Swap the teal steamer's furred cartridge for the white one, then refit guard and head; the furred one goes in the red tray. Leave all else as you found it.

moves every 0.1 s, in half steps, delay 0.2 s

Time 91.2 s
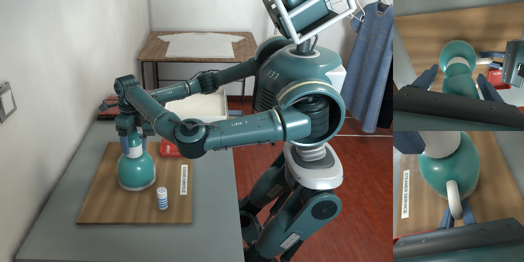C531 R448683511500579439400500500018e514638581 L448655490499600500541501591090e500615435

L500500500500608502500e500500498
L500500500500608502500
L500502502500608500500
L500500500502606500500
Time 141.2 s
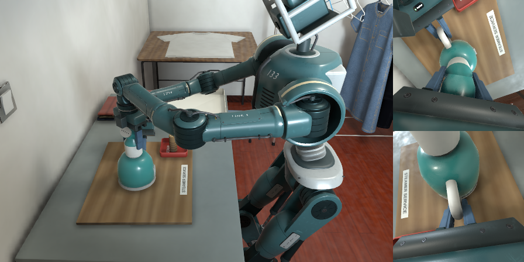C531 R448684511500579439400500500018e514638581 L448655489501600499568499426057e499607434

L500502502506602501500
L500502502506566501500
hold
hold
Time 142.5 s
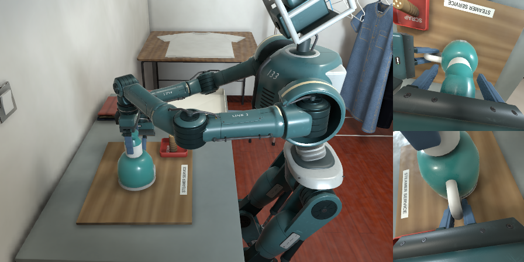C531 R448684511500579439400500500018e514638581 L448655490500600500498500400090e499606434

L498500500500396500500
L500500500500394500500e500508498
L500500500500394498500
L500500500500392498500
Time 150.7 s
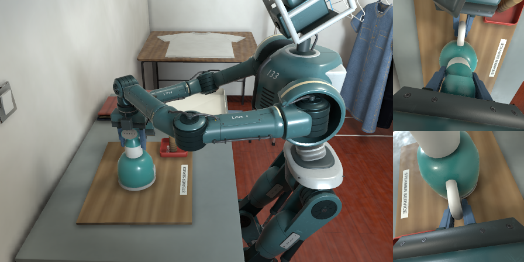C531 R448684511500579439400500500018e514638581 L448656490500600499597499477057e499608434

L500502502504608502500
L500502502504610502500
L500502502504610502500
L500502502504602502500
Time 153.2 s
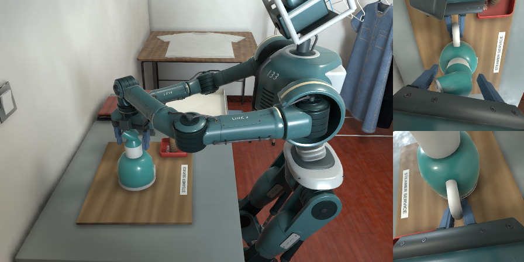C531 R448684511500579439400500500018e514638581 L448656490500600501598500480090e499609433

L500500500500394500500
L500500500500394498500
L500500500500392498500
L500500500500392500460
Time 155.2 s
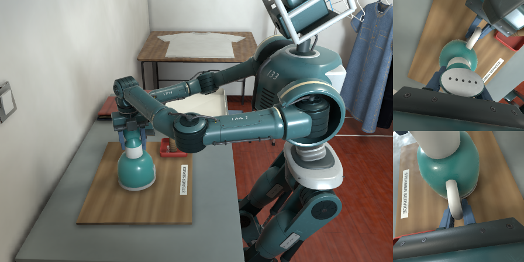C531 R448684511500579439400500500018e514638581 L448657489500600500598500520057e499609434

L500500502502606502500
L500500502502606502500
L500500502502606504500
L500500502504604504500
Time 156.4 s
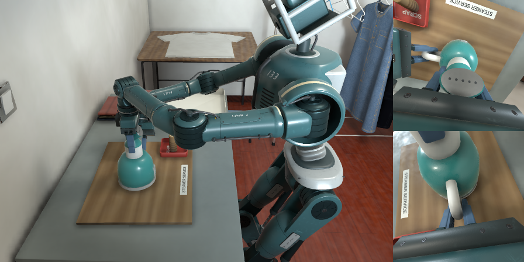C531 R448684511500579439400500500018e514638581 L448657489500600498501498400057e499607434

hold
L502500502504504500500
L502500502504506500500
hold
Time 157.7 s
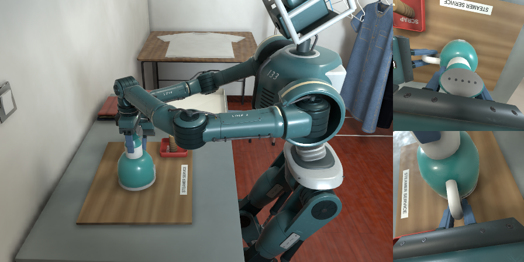C531 R448684511500579439400500500023e514638581 L448657490500600499492499400058e499607434

hold
hold
hold
L498498500
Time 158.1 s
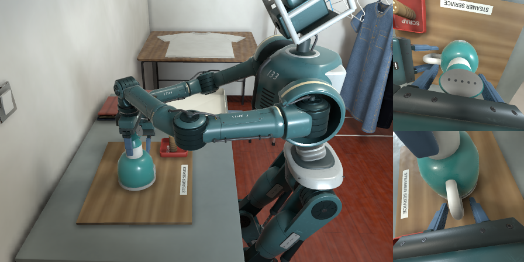C531 R448684511500579439400500500050e514638581 L449657490500600500491500400090e499607433

R500498502500500500504 L498496500
R501488508 L500488500
R500476518500500500513 L502474500
R501454536 L500450500
R506436550500502500511 L500430500
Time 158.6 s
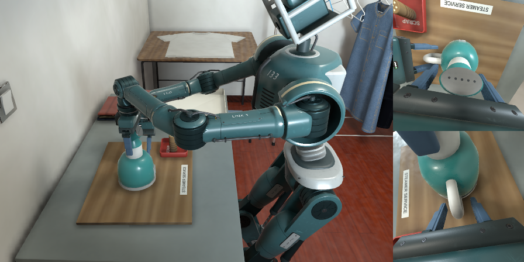C531 R448683512500579439400500500054e514638582 L448656490500600500491500400090e499606433

R515430555504510500500 L502412500
R525438552508520497505 L510406497500500500503
R532446543512528497500 L533426487503500510500
R538452539514532495506 L558454479506498520504
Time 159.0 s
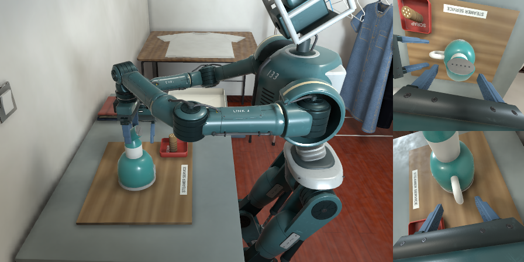C531 R449671521498580440400500504074e516633591 L449642490500600500491500400090e499600434

R541454535514534495500 L578472469508498527500e525510395
R543454536514536495504 L586478468511498529500
R542454538514536497500 L584486469510498527500
R539458535512532497500 L574488471508498523503
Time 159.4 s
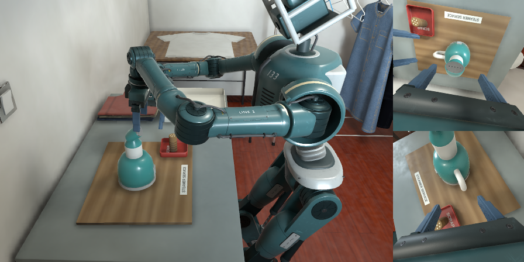C531 R457660529487585449403501526085e522628603 L459630486487599504491503400097e502596420

R531468527508524497500 L556492479505498516500
R520480518506516495500 L537496487503500510500
R507490509504508498500 L518498494502500504500
hold
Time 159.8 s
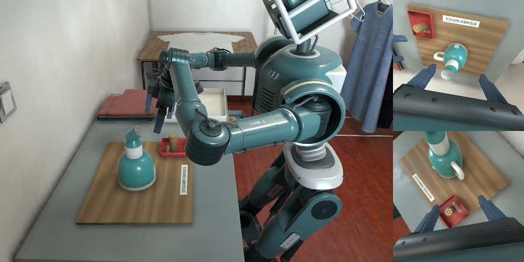C531 R465651536478589460412499547089e527623611 L474627480470595510492507401100e509597404

L500500500500500500500
hold
hold
hold
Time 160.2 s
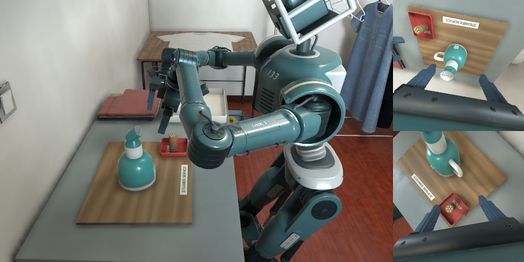C531 R466650538477590463414499551089e527622612 L476627479467594511492508401100e510597402

hold
hold
hold
hold
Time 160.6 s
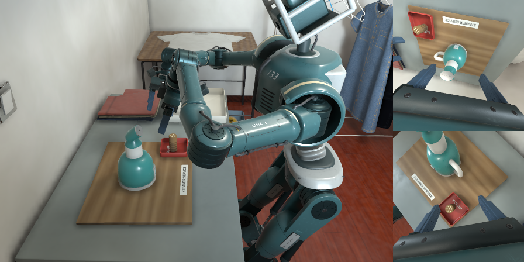C531 R466650538478590462414500550089e527622612 L476627479467594510491508401100e510597402

hold
hold
hold
hold
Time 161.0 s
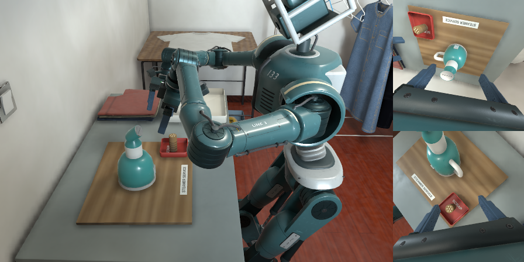C531 R466650538478590462414500550089e527622612 L476627479467594510491508401100e510597402

done
